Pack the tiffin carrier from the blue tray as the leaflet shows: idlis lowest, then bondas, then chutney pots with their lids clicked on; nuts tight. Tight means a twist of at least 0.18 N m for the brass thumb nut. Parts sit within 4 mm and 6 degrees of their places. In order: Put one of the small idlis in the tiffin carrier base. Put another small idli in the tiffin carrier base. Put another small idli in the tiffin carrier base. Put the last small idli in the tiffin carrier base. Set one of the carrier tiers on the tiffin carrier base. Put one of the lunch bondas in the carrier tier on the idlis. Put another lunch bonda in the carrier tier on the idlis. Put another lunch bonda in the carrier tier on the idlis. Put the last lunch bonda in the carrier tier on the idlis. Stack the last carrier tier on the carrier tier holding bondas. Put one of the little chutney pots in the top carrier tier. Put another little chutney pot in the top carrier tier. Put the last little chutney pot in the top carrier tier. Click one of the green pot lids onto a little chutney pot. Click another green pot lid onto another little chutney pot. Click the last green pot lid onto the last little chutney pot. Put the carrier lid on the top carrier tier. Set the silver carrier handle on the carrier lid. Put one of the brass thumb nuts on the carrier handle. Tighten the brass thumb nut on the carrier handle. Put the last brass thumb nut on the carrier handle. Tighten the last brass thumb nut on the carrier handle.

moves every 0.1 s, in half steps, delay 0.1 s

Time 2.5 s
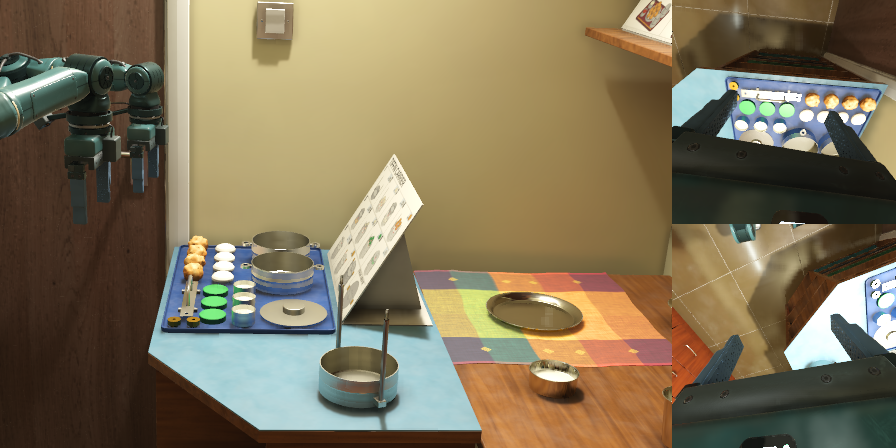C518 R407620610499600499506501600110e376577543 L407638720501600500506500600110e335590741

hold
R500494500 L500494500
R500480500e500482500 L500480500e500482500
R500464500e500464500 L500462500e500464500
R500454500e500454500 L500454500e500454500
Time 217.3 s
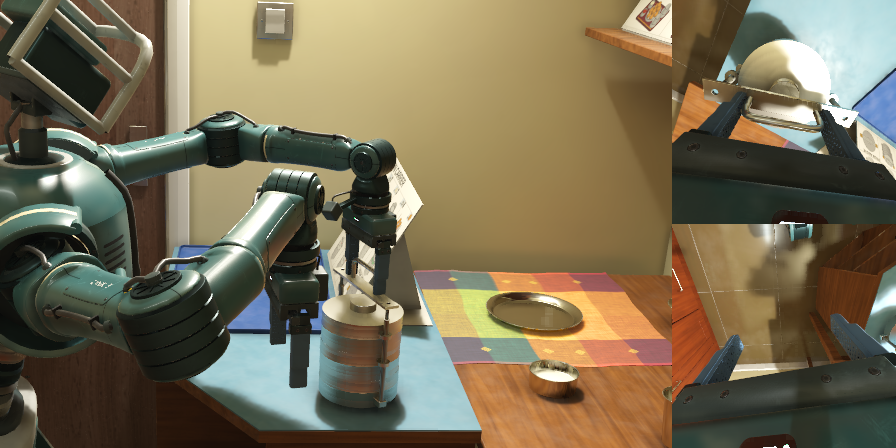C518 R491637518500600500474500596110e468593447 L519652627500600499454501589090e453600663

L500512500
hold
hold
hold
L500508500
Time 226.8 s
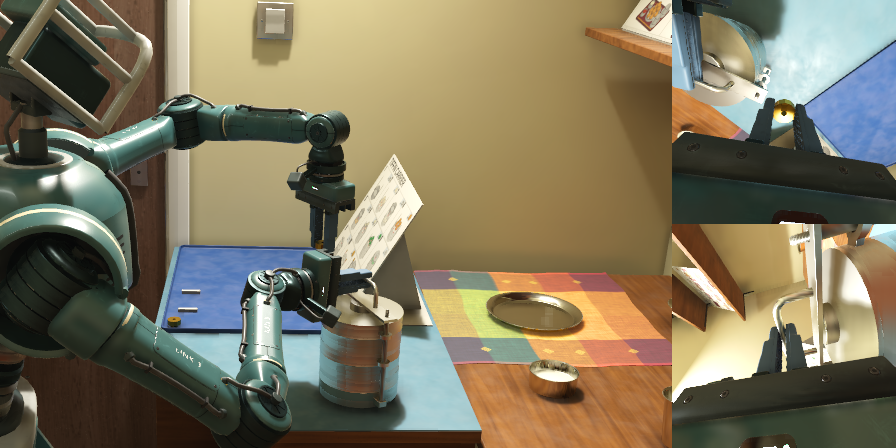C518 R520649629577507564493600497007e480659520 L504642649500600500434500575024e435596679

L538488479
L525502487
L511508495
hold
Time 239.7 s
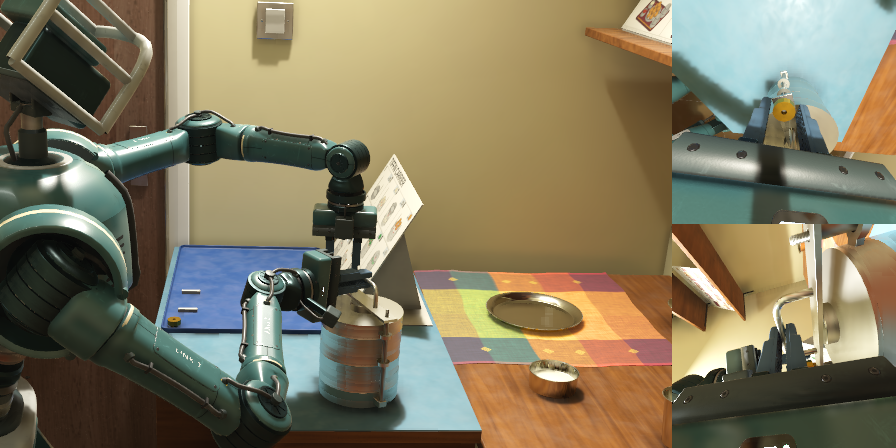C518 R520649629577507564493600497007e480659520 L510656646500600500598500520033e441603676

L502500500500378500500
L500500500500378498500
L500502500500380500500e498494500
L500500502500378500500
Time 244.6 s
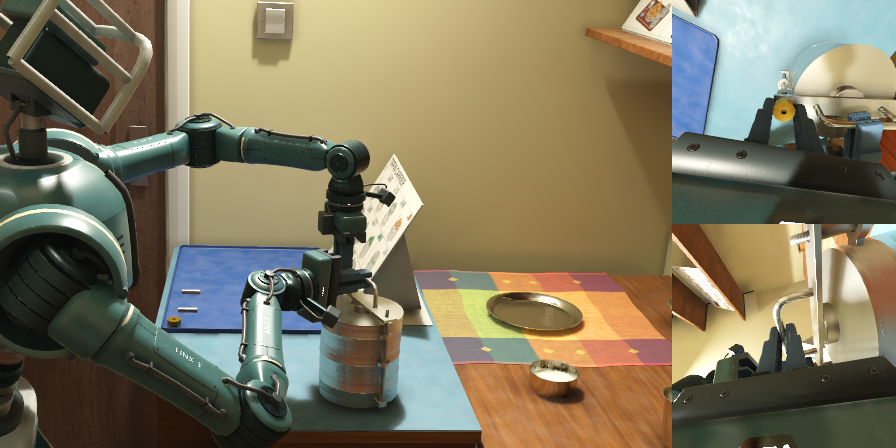C518 R520649629577507564493600497007e480659520 L510656646501600500507500400026e441605677

L500502500500572500500
hold
hold
hold
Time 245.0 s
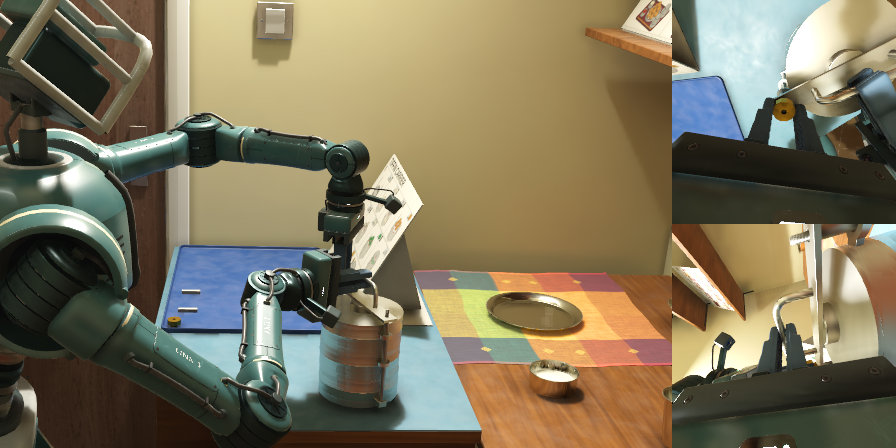C518 R520649629577507564493600497007e480659520 L510656646501600500475500403026e441604677

L500502500500450500510
L500502500500400500507
L502500500500380500500
L502500500500380500500e502492498
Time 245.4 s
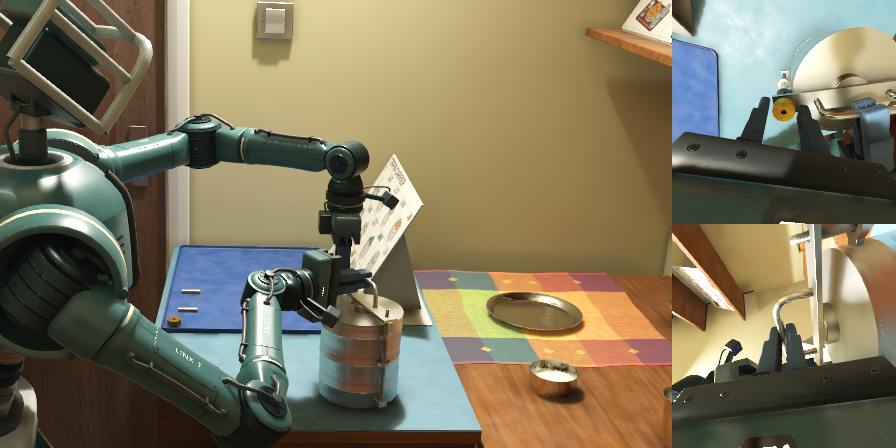C518 R520649629577507564493600497007e480659520 L510656646501600500532500405033e441605677

L502500500500378500500
L500500500500378500500
L500500500500378500500
L500500500500378500500e498492500
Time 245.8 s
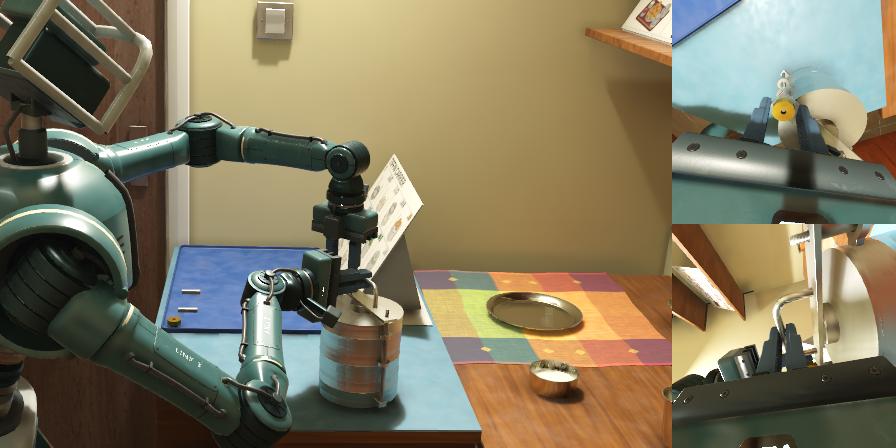C518 R520649629577507564493600497007e480659520 L510656646501600500594499465033e441604676

L500500500500378500500
L500500502500378500500
L500500500500378500500
L500500502500380500500e500496500
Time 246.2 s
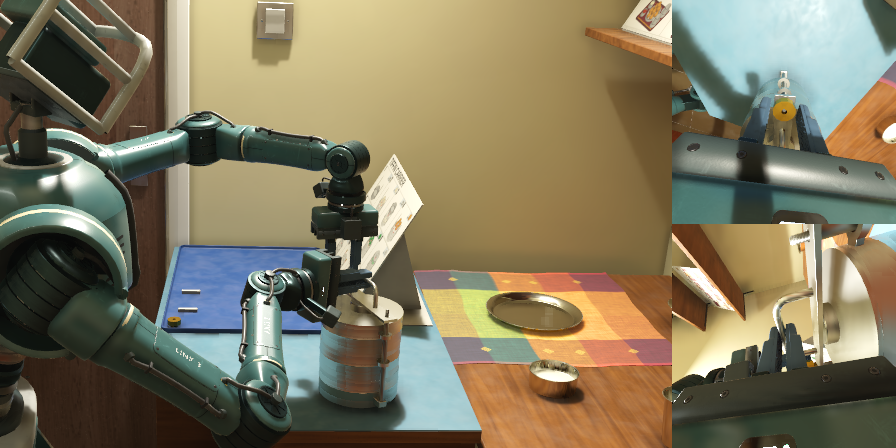C518 R520649629577507564493600497007e480659520 L510656646500600500586500552033e441603676

L500502500500380500500
L502500500500378500500e500488498
L502500500500378500500
L500500500500378498500
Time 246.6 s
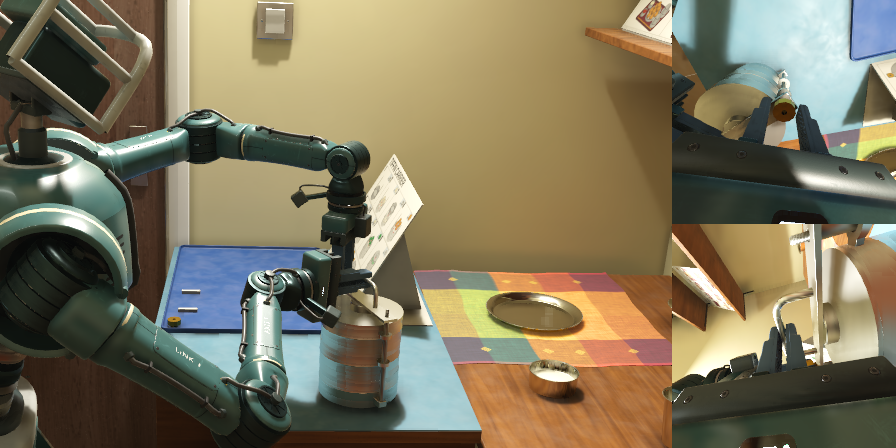C518 R520649629577507564493600497007e480659520 L510656646500600500513500599033e441602676

L500502500500378498500
L500500500500378500500e498494500
L500500500498380500500
L500500500500378500500
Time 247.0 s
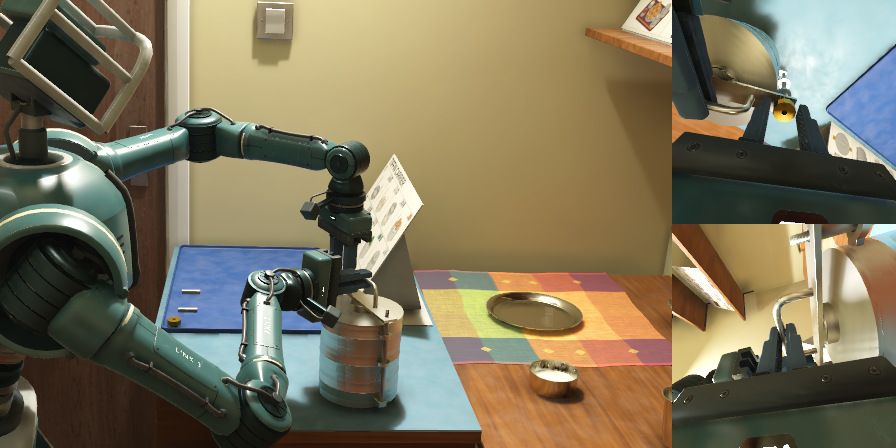C518 R520649629577507564493600497007e480659520 L510656645501600500431501573033e441601676

L500502502500378500500e502492498
L502500500500378500500
L500500500500378498500
L500500500500380500500e498496500
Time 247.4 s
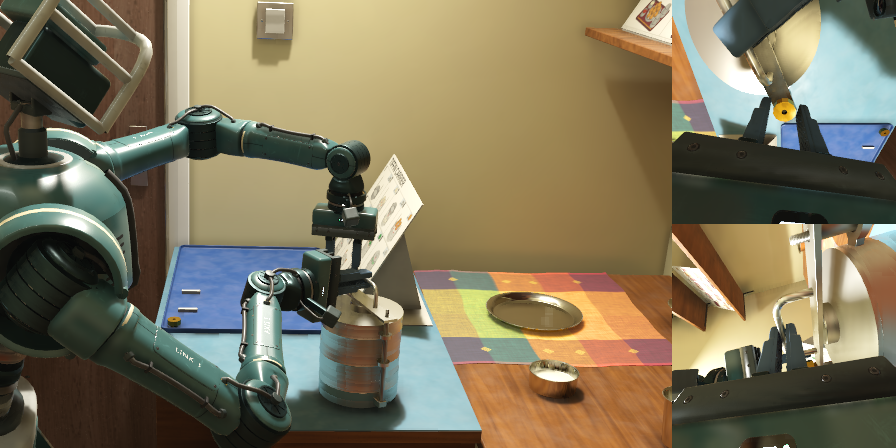C518 R520649629577507564493600497007e480659520 L510656646501600500400501492033e441600676

L500500502500378500500
L502500500500386500500e500490498
L500502500500428498500
L500500500500474498500
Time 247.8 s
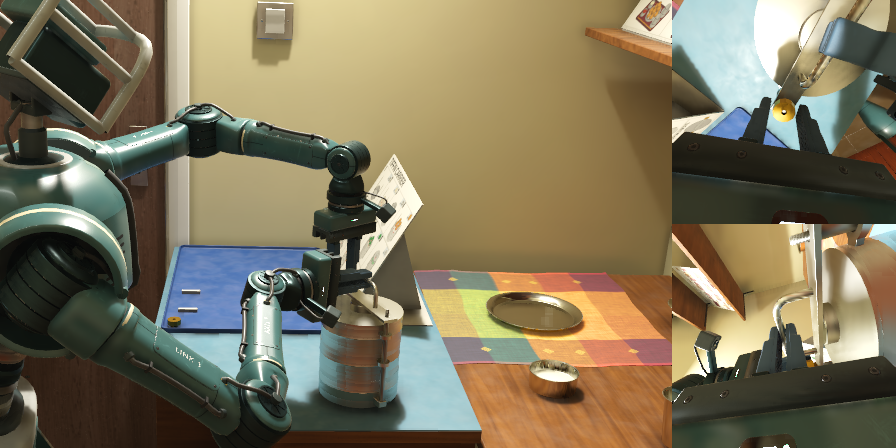C518 R520649629577507564493600497007e480659520 L510656646501600500433500426033e441599676

L500500500500496500500
hold
L500500500500502500488
L500502502500508500500
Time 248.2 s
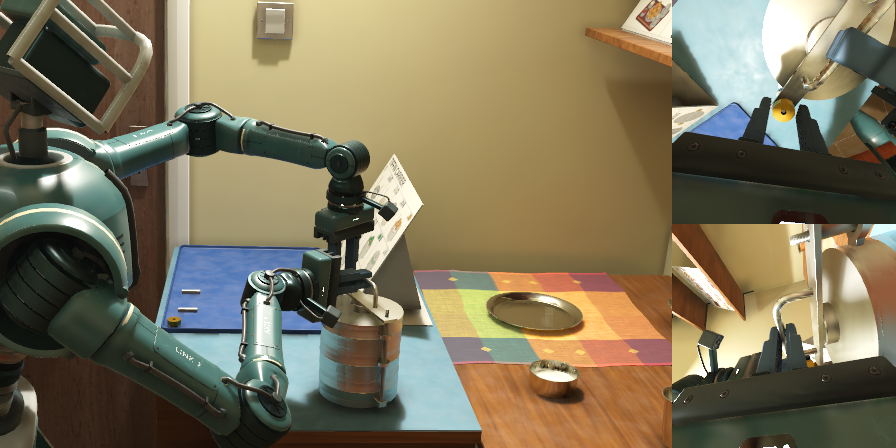C518 R520649629577507564493600497007e480659520 L510656645501600500434501425030e441599676

L500502502500520500500
L500502500500558502500
L500502500500596502500
L500502500500616500493e502504500
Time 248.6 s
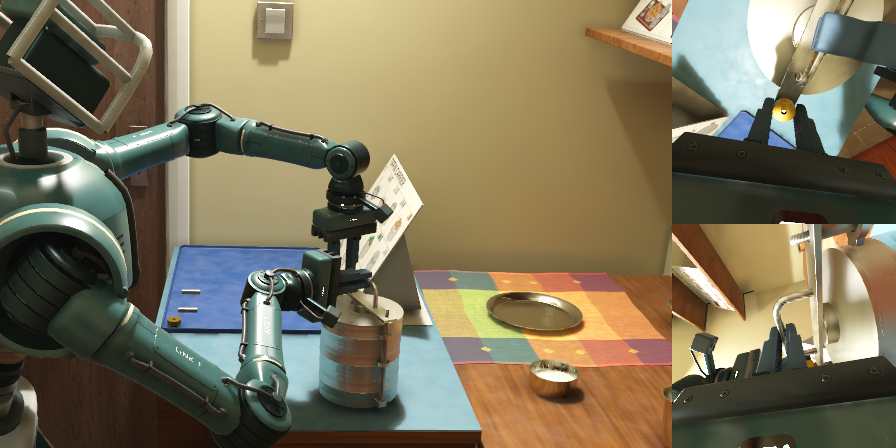C518 R520649629577507564493600497007e480659520 L510656646500600500410501457026e441600676

L500502500500620500500
L500502500500620500500
L500502500500620500500e502502500
L500502500500622502504
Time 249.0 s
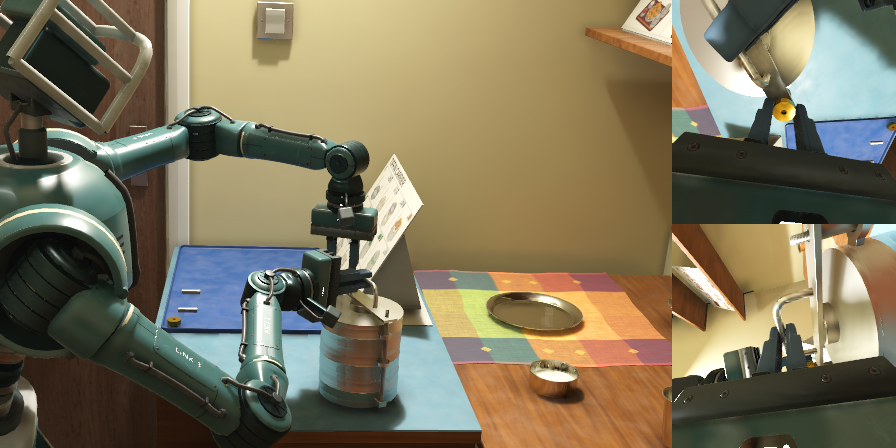C518 R520649629577507564493600497007e480659520 L510656646501600500409501542026e441600676

L502502500500620502500
L502502500500620502500
L502502500500622500500e500502500
L502502500500622500500
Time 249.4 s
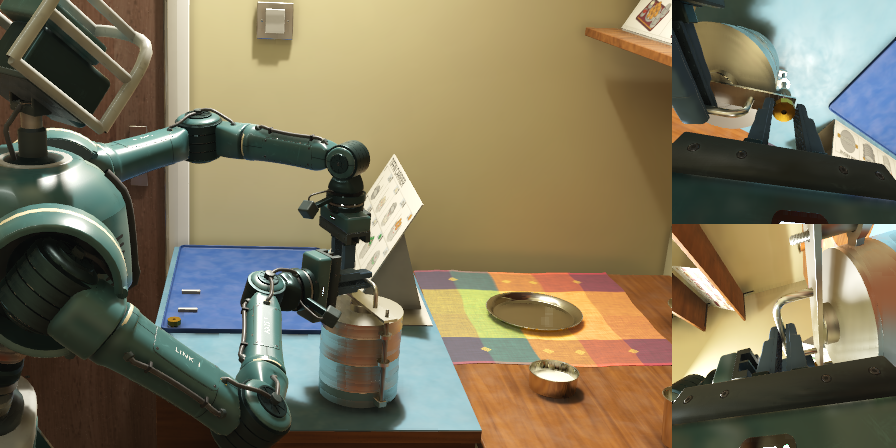C518 R520649629577507564493600497007e480659520 L510656646501600500476500597026e441602676

L502502500500620500500
L502502500500620500500e500502500
L502502500500620500500
L502502500500620500500
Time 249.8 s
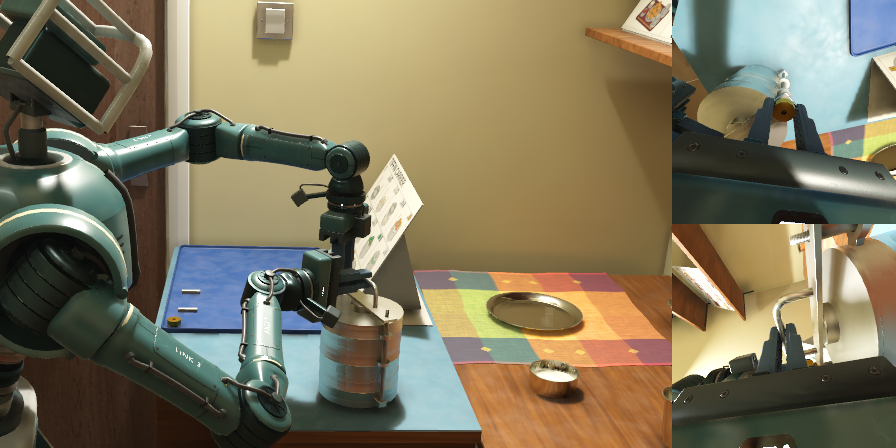C518 R520649629577507564493600497007e480659520 L510656646500600500560500580026e441602676

L502502500500620500500
L502502500500620500500e500500500
L500502500500622500500
L500502500500622500500
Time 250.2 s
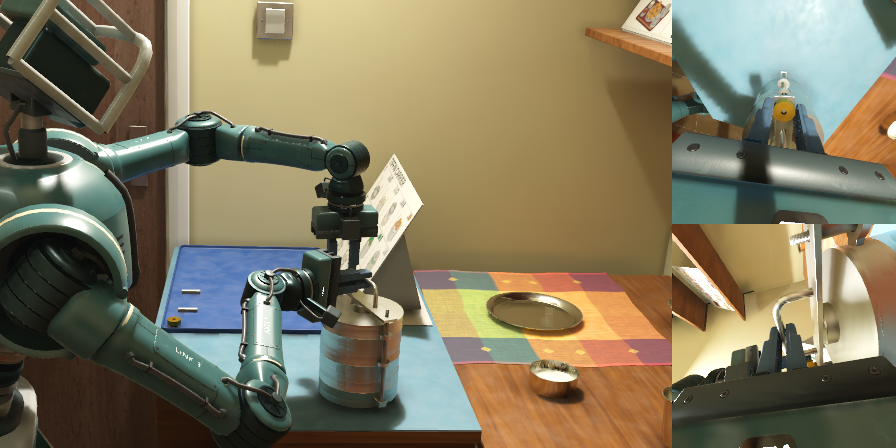C518 R520649629577507564493600497007e480659520 L510656646501600500600499505026e441603677

L500502500500620500500
L500502500500620500500e500498500
L500502500500622500500
L500502500500622500500
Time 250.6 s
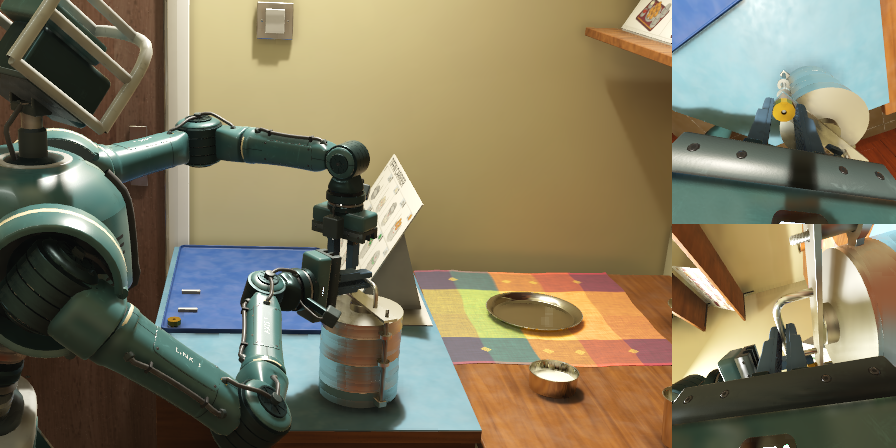C518 R520649629577507564493600497007e480659520 L510656646501600500567499425026e441604677

L500502500500620500500
L500502500502620500500e500500500
L500502500502612500500
L500502500500572500500
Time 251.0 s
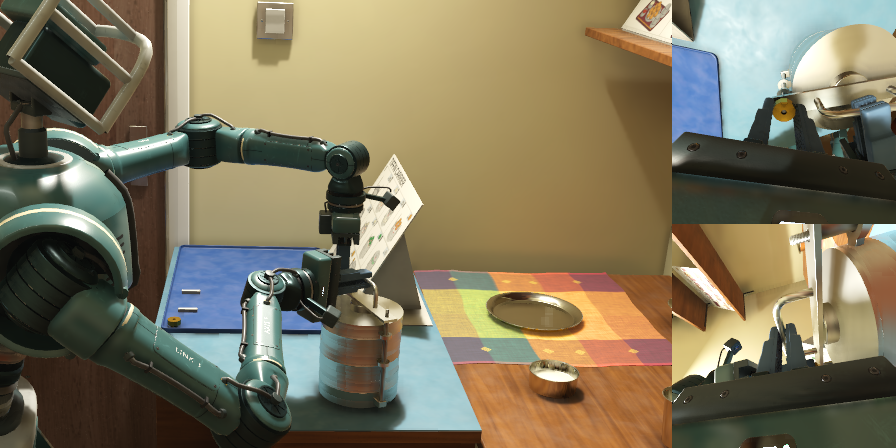C518 R520649629577507564493600497007e480659520 L510656646501600500487500401026e441605677

hold
hold
hold
L500502500500450500510
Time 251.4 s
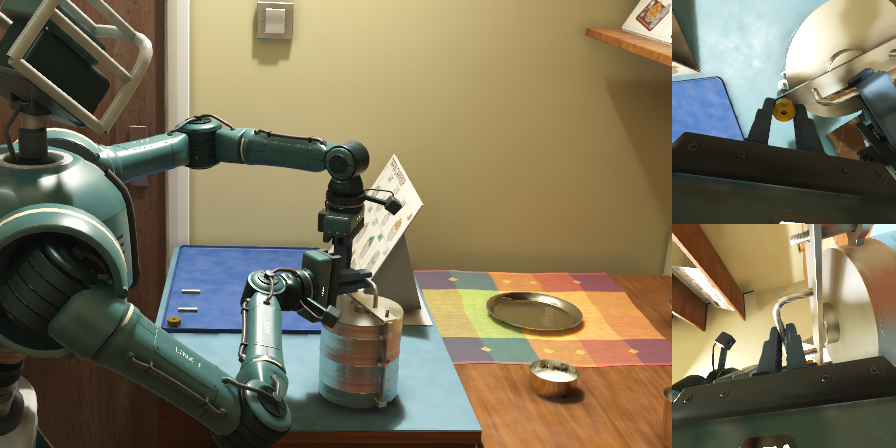C518 R520649629577507564493600497007e480659520 L510656646501600500475500403026e441605677

L500502500500400500507e504498498
L502500500500380500500
L502498500500380500500e502494498
L500500500500378500500
